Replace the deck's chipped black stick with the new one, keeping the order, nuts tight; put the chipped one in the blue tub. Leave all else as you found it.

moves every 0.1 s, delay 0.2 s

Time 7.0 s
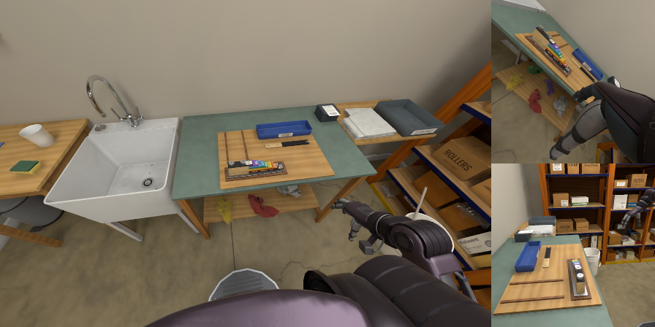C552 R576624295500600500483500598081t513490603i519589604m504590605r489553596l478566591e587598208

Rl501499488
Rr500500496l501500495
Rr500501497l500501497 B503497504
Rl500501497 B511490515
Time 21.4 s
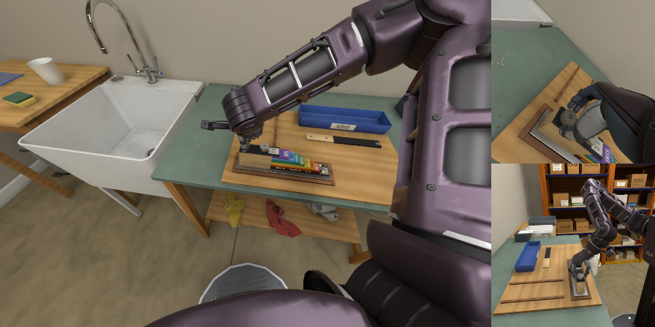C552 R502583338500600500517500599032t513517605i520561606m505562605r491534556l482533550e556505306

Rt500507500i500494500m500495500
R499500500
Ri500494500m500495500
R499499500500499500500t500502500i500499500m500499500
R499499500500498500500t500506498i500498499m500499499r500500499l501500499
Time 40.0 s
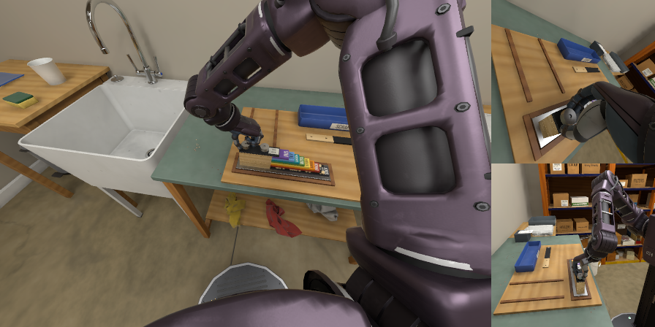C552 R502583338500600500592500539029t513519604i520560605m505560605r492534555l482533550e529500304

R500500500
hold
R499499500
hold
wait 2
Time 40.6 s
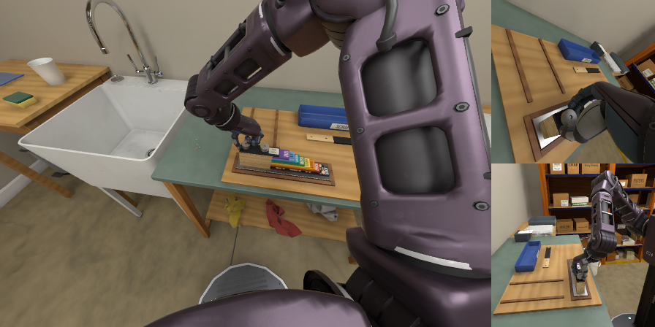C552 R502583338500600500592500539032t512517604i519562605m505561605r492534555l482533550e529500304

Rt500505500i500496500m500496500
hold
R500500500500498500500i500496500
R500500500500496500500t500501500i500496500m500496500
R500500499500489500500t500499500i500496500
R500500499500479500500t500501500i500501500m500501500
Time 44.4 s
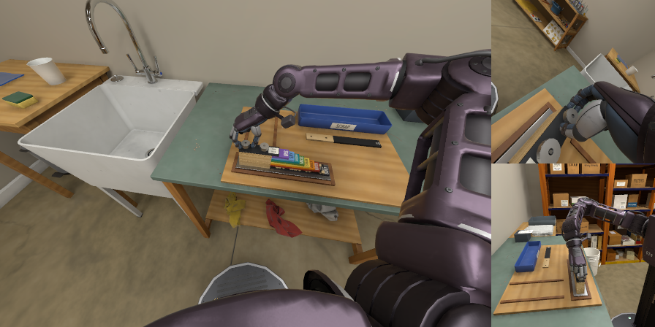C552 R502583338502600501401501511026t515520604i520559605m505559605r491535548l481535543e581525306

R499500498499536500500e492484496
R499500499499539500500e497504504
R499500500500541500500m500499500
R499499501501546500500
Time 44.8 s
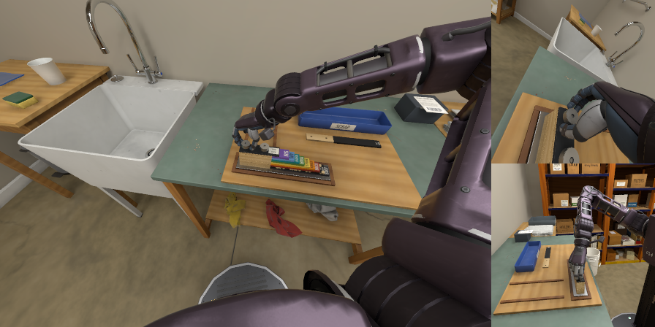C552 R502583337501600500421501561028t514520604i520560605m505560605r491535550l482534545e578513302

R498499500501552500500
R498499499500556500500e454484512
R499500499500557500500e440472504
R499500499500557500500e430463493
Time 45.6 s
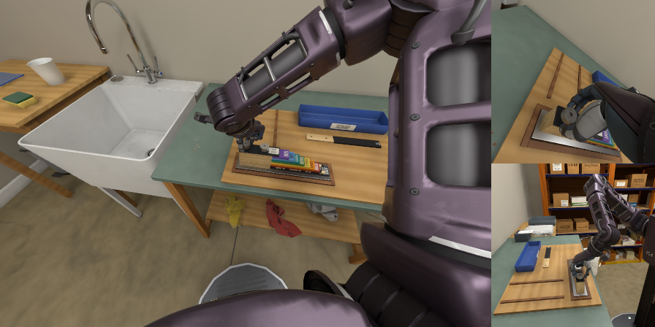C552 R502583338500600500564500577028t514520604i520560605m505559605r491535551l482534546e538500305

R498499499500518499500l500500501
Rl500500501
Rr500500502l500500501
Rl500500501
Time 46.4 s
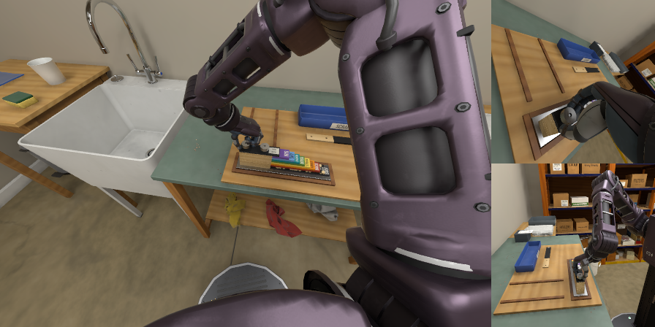C552 R502583337500600500592500539029t513519604i520560605m505560605r492533555l481534548e528500303

R500499501
R499499501
hold
hold
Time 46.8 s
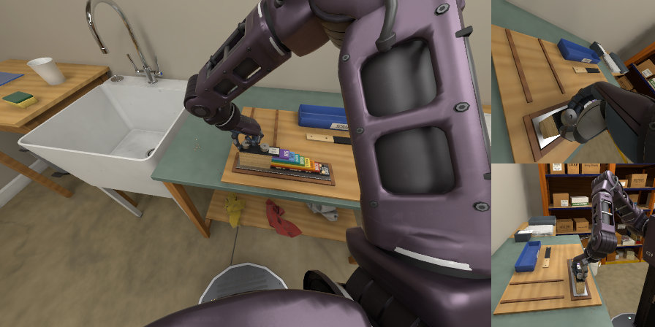C552 R502583338500600500592500539032t512517604i520562605m505561605r492533555l482533550e529500304

Rt500502500i500499500m500498500
R500500499500499500500t500505500i500496500m500496500
R500500499500498500500m500496500
R500499499500496500500t500504500i500496500m500496500
R500499499500489500500t500499500i500496500m500496500
R500500499500479500500i500496500
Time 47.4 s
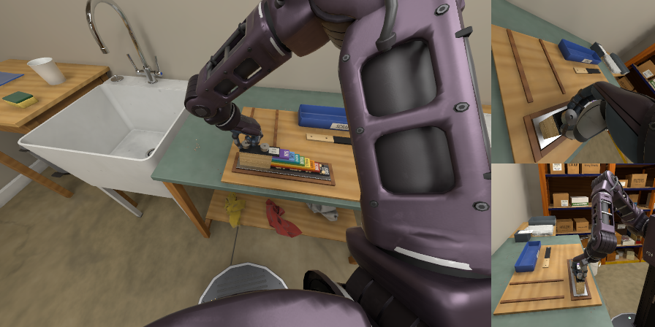C552 R502583338500600500591500541025t512520604i520558605m505558605r492533555l482533550e529500304

R500500499500464500500t500503500i500501500m501500500
R499500499500451501500t501509498i500499499m500498499r500501498l500500499e539496500
R499499499500444501500t501515497i499497499m500496498r500500497l500500498e554506504
R500500499500443500500t501515496i499495499m500495498e567521509
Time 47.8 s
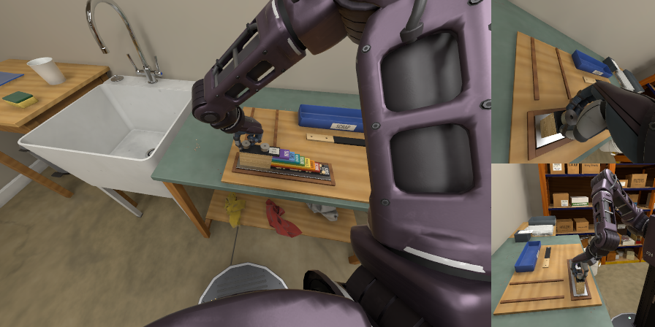C552 R502584338500600500568500574023t513520604i520556605m505555605r492533555l482533550e539498303

R499500499500443500500i499494499m500494498r500500498l501500498e574536510
R499499500500443501500t499513497m500493498r500500498l501501498e572541504
R500499500500445501500r500500498e562541497
R500500500501446500500t499513496r500500498l500500498
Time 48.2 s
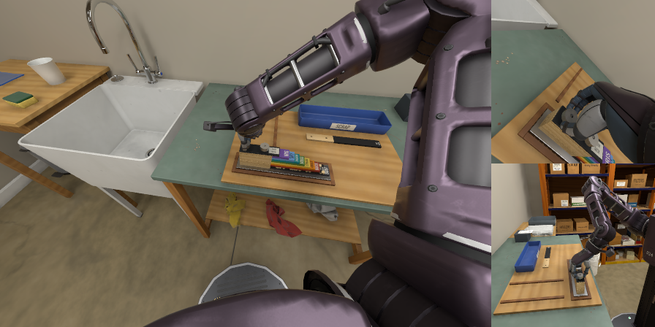C552 R502583338500600499490501600019t514523604i519555605m505555605r492534552l482533547e567510306

R500500500500451500500r500500498l500500498
R499500500500456500500
R499500500500460501500t498512496i499493498m500493497r500501498l500500498e513526503
R499500500500459501500
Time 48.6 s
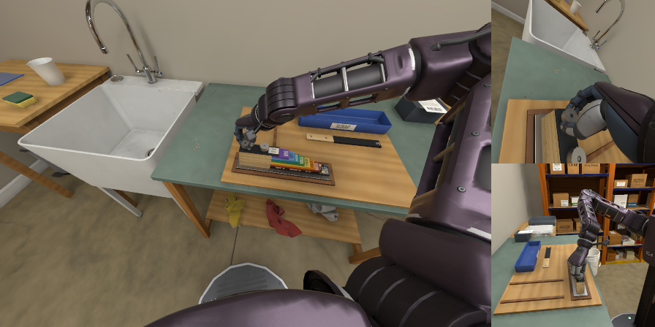C552 R502583338501600500424501565019t514524604i519555605m505555605r492534550l482534545e580519303

R500500500500457500500t498511497i500495499m500494498r500501498l500501499
R499500500500453500500t498513496i500494498m500493497
R499500500499448500500r500501499
R499500499499444500500
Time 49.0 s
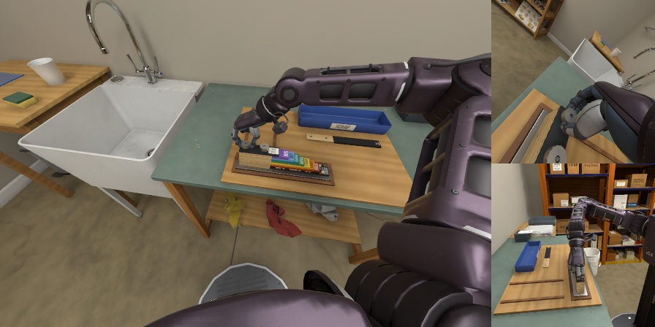C552 R502583338500600501402500519019t514523604i520555605m505554605r492535548l482534543e583529306

R499500499500443500500e461506521
R499500499500454500500e464493515
R499499499500477499500
hold
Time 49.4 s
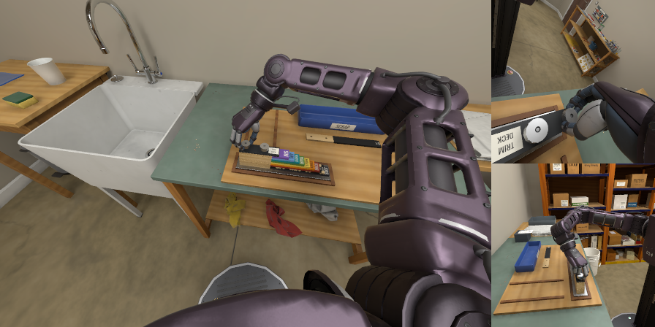C552 R502584338499600500418500443019t513524604i520555605m505555605r492535547l482535543e572537314

Rt498510498i499495499m500493498r499501499
Rt498507498i499496499m500494498
Rt499504499i499498499m500497499
R499500498500501500500t501500500i500499500m500499500r501499500
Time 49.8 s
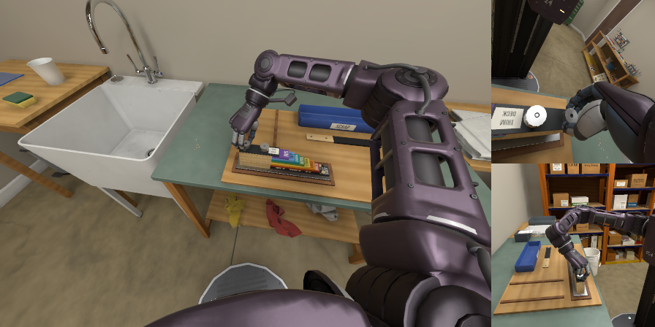C552 R502583338500600500431500428019t513524604i520555605m505555605r492536547l482535543e567535316

R499499498500507500500t501498500i500502500m500502500
R500499498500516500500t500498500i500504500m500503500
R500499497500529500500i500503500
R500499497500544500500i500501500e531487482
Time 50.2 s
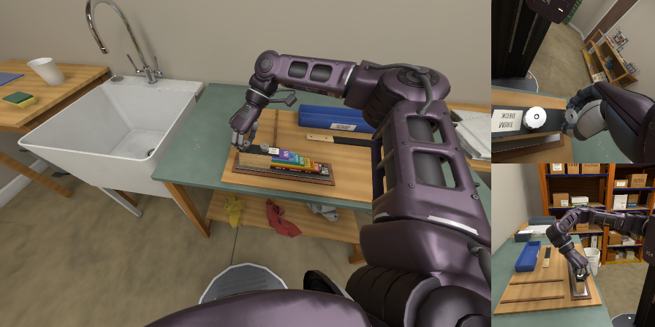C552 R502583338500600500428500431022t513522604i520556605m506556605r492535547l482535543e568535315

R500499498500553500500
R499499498500553500500t500499500m500501500r499500503l500499502e522473479
R498499499500549500500i500501500m500501500
R498499499500543501500r500500502
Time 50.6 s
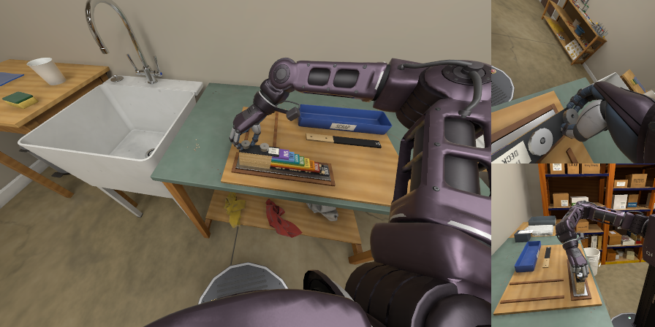C552 R502583338501600500402501483026t513521604i520558605m506559605r492535547l482535543e579530309

R499499498500537501500
R499499498500535500500t500499500r500499502l500500501e489473492
R499499499499536500500l501499503e494494500
R499499500500539500500r500499502e497509507
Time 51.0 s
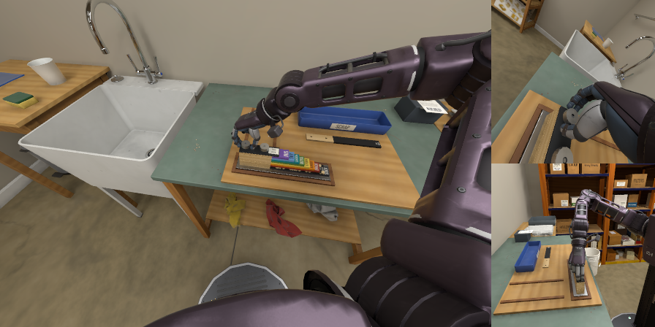C552 R502584337500600500411500545027t513520604i520559605m506560605r492535550l482534545e579516302

R500499501501543501500r500500502
R499499501501550501500
R498500500500555500500e456483513
R497500499500557500500e443474508
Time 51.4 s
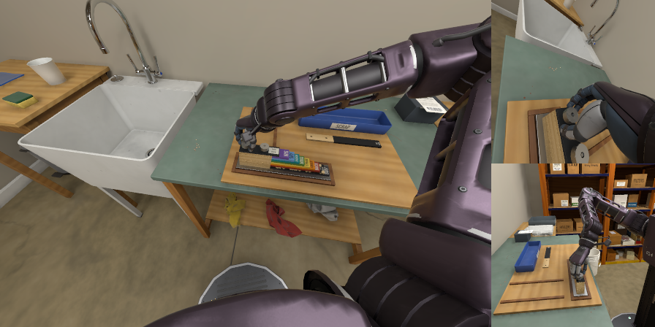C552 R502583337500600500457500590029t513519604i520560605m506560605r492534553l482533548e573514305

R498500499500557499500e433466498
R499499499500557499500r500500501l500500501e428464489
R500498500500558500500e436478490
R499499499500558500500r500500502e446492493
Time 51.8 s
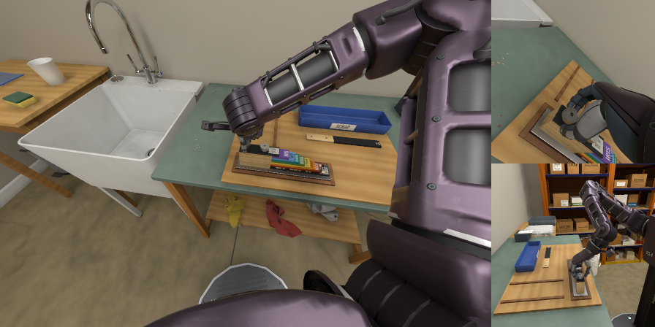C552 R502583337500600500527500596028t513519604i520560605m506560605r492534553l482533548e554505307

R499501499500550500500l500500501e459501497
R498500499500528500500i500501500
R499500499500509500500
hold
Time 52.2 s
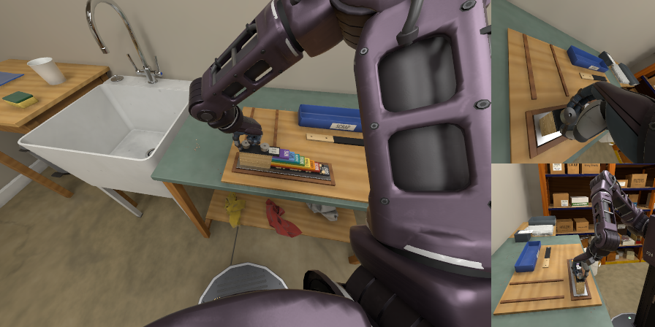C552 R502583337500600500589500547028t513519604i520559605m506560605r492534555l482533549e531500304

hold
R499500500t500498500i500501500m500502500
R499500501
R500499502
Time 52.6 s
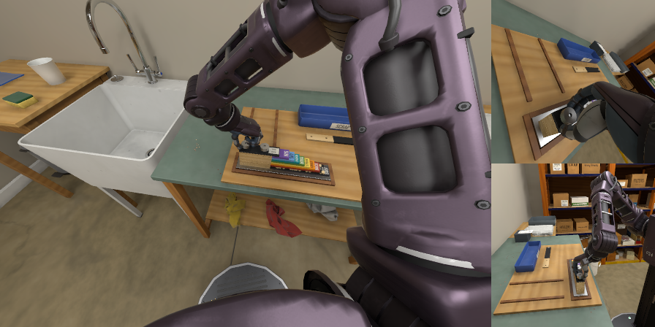C552 R502583337500600500592500539029t513519604i520560605m506560605r492534555l482533550e529501304

hold
hold
hold
Rt500505501i499496501m500495500
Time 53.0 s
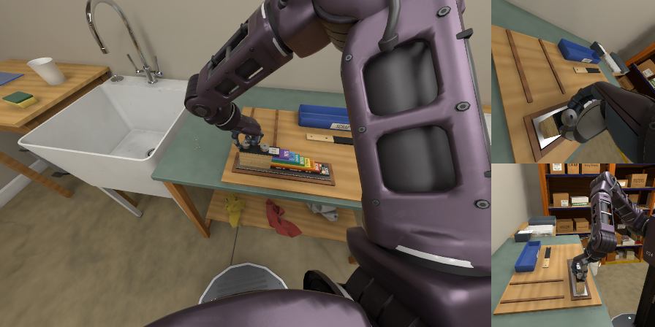C552 R502583338500600500592500539032t513517604i520561605m506562605r492534555l482533550e530501304

hold
R500500500500498500500t500505500i500496500m500495500
R500500500500496500500t500502500m500499500
R500500499500489500500t500506498i500497499m500498499
R500500499500479500500t501512497i499496499m499496498r500500498l500501498
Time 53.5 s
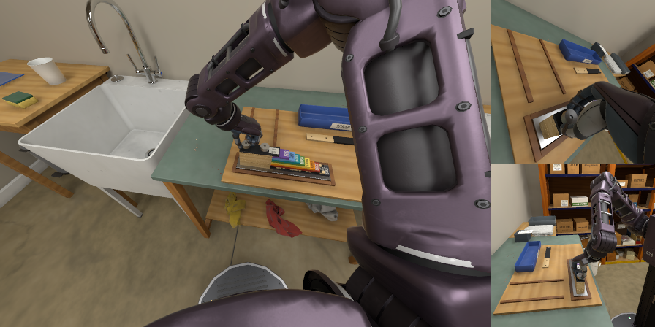C552 R502583338500600500591500541024t513520605i520557605m506557605r492534555l482533550e530501304

R500499500501464500500t501516495i499494498m499494497l501500498
R501499499501451500500r500500498l501500498e538496499
R501499499500444500500t500515496i500495499m500495499r500500498l501500498e552504502
R501499499500442500500t499514496r500500498e566520507
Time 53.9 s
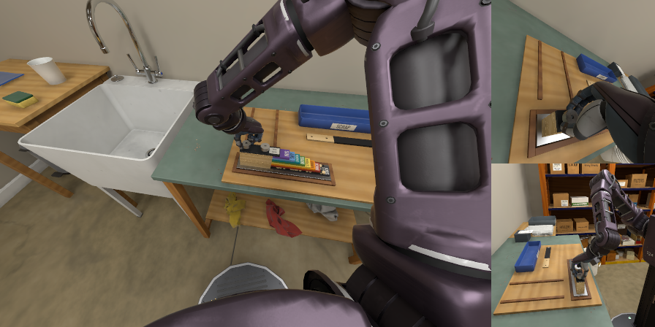C552 R502584339500600500568500573020t514523604i519554604m505555604r492534553l482533548e535499303

R500499499500442500500t498514496r500500498l500500498e574536509
R500500500500443500500r500500498l500500498e573544505
R501500501501444500500i499494498r500500498
R501500500501445500500
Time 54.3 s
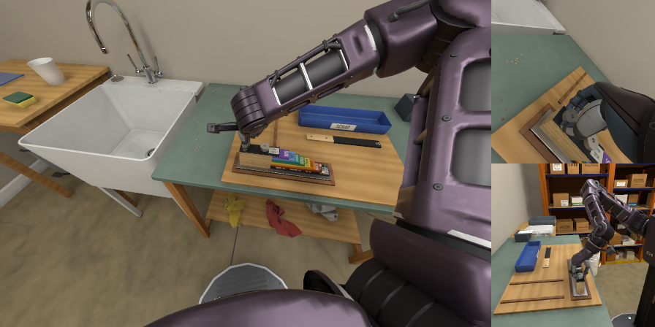C552 R502584338500600499491501600019t515524604i520555605m505555605r492534551l483533546e560506306

R500500500500451500500t497514496m500495498r500500498l500501498
R500500501500457501500
R499499501500460501500
R499499501500460501500t498513496r499501499l500501499
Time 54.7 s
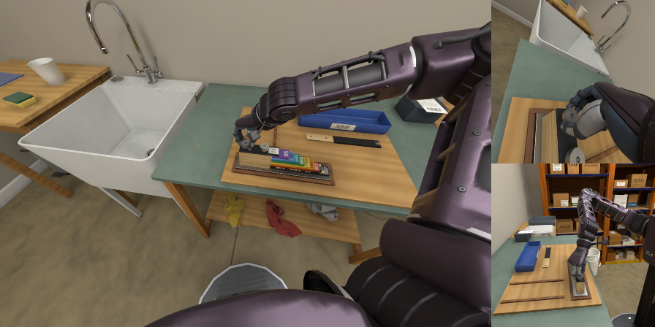C552 R502584338501600500425501567019t514524604i520555605m505555605r492534549l482534544e578516303

R499500501500460501500
R499500501500457501500
R499499500500451500500
R499499500500445500500r500501499e474523521
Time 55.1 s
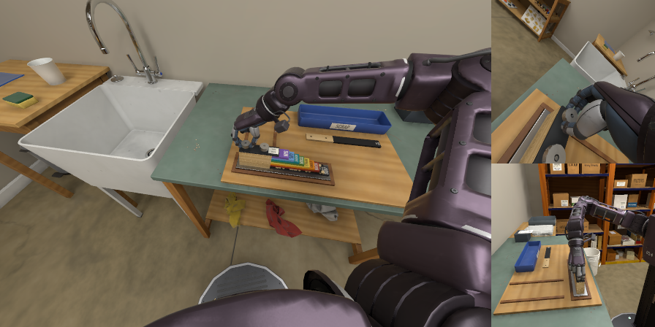C552 R502584338500600500401500514019t514524604i520555605m505555605r491535548l482535543e582526305

R499500500500444500500
R498499500499450501500e462503518
R498499499499470501500
R498499499500489500500
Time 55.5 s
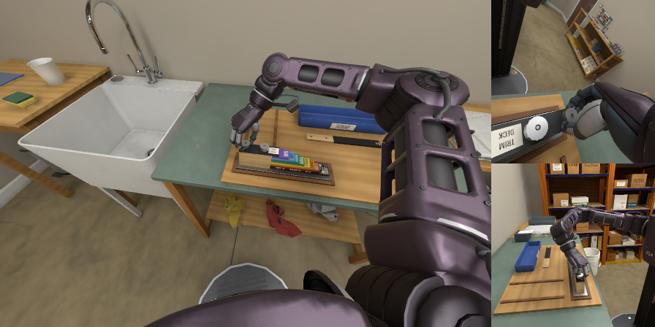C552 R502583338500600501419500441019t514524604i520555605m505556605r491535547l482535543e573536313

R499499499
Rt497512497r500501500
Rt498507498i499496499m500497499
R499499498500501500500t500502500i500499500m500499500r500500499
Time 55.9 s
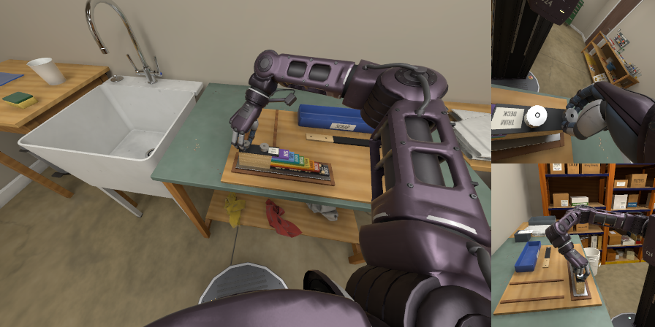C552 R502583338500600500431500428019t513524604i520555605m505556605r491536547l482535543e566535316

R499499498500505500500t500499500i500502500m500502500r500499500
R499499498500514500500t500497500i500504500m500504500
R499499497500525500500m500503500e520492490
R499499497500539500500i500501500
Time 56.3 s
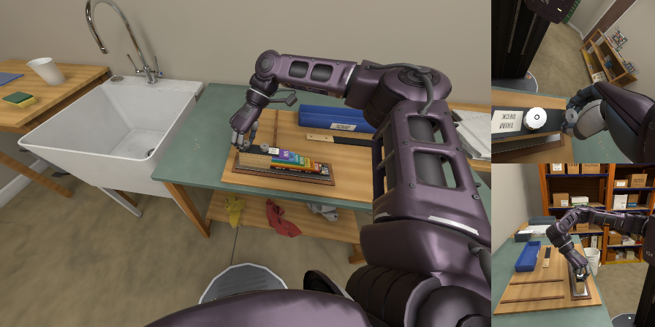C552 R502583338500600500427500432023t513522605i520556605m505557605r492535547l482535542e567535315

R499499498500550500500
R500499499500554500500t500499500r500500501l500500501e525476478
R499499499500551500500r500499502l500499503
R498499499500543500500i500501500m500501500r500499505l500499502
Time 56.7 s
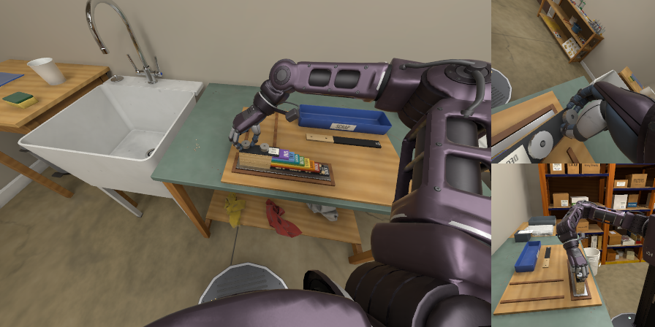C552 R502583338501600500400501496026t513520604i520558605m505559605r492535547l482535543e580528307

R498499498500536501500l501498503e490458486
R499499498500533501500r500500502l501498503e485463489
R499499498500534500500r500500502e490481495
R499500499500537500500e497504504
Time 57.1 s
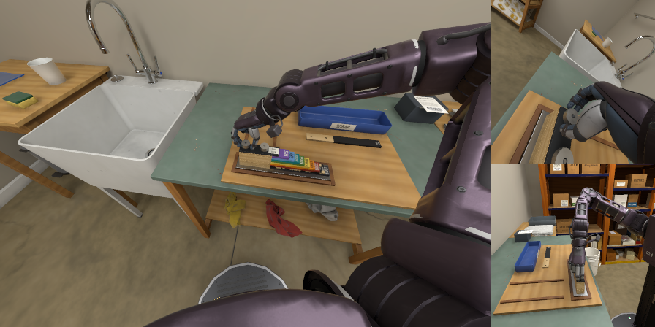C552 R502583337500600500411500546028t513519604i520559605m505560605r492534552l482533546e579515302

R499500501500540500500r500500502l500500501e499516511
R499499501500544501500i500501501r500500502l500500501
R499499501500551500500
R498499499501556500500e454485513
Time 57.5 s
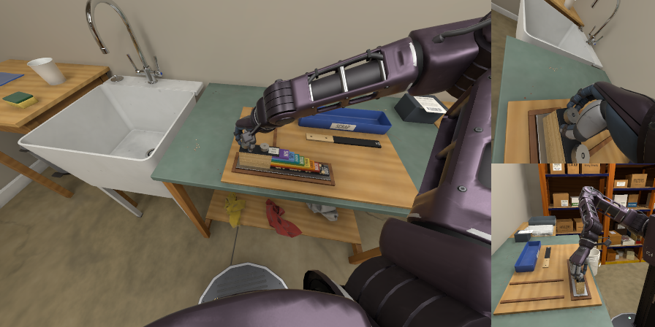C552 R502583337500600499455501590029t513519604i520560605m505561605r492534554l482532548e574514304

R497500499500557500500l500501501e441474506
R498500499500557499500r500500501e430464494
R500499500500557499500e430468488
R500498500501558500500l500500501e441484492
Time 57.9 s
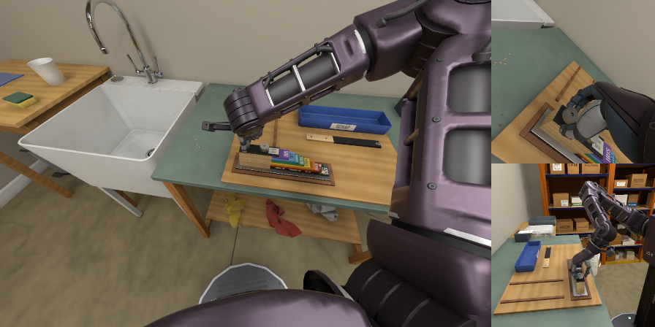C552 R502584337499600499525501597029t513519604i520560606m505560605r492534555l482532549e559508308

R500500499500557500500e449495494
R499501499500542500500e462499495
R498499500500520500500
R499499499
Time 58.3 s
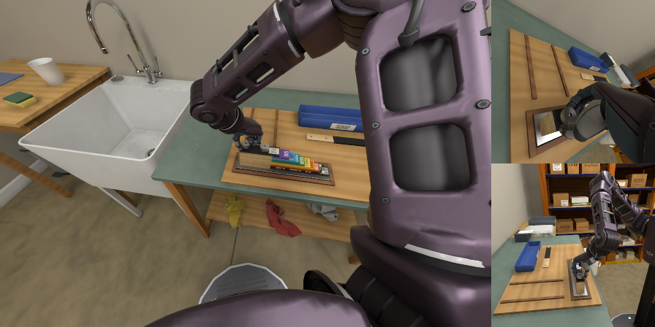C552 R502584337500600500588500547029t513519604i520560606m505560605r492534556l482533550e533500304

hold
Rt500499500m500501500
R499500500t500498500i499501499
R500500501
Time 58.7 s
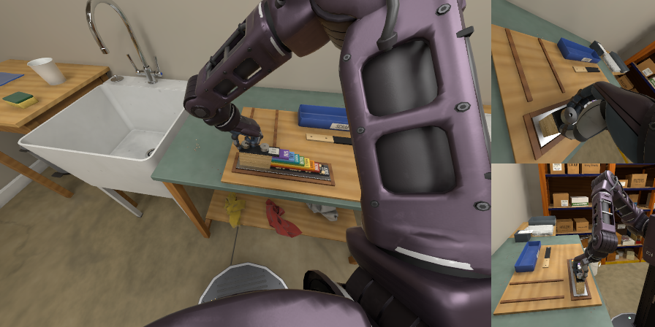C552 R502584337500600500592500539029t513519604i520560606m505560605r492534556l482533550e529500304

Ri500501500
R500499501
hold
hold
Rt500501500i500498500m500499500
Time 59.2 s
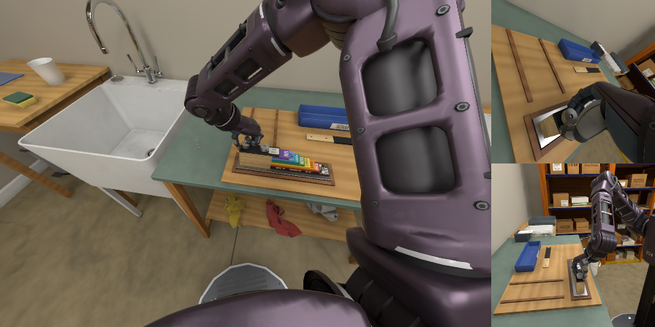C552 R502584338500600500592500539032t513517604i520561605m505561605r492534556l482533550e529500304

Rt500505500i500494500m500495500
hold
R500500500500498500500t500505500i500494500m500495500
R500500500500496500500t499500500i500499500m501500500
R500499499500489500500t500505499i499498499m500499499r500500499l500500499
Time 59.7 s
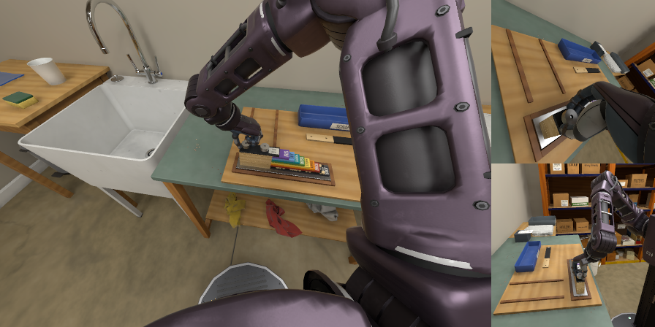C552 R502583338500600500592500539024t513520605i520557606m505558605r492534556l482533550e529500304

R500499499500479500500t501511497i499496498m500497498r500500498l501500498
R500500499500464500500t501515496i499494498m500494498r500500497
R500500499501451500500l501500498e537497499
R501499499501444500500t499514496i499494499r500500498l501500498e553505503
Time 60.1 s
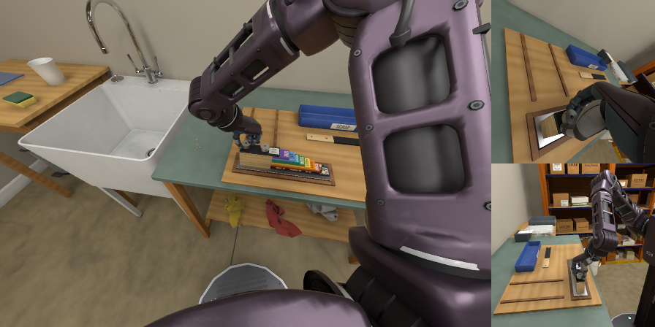C552 R502583338500600500584501555021t514522604i520554605m505556604r492534555l482533549e532499303

R501500499500443500500r500500498e565519507
R500500499500442500500r500500498l500500498e575536510
R500500499500443500500r500500498l500500498e574544505
R501500500500444500500e561539497
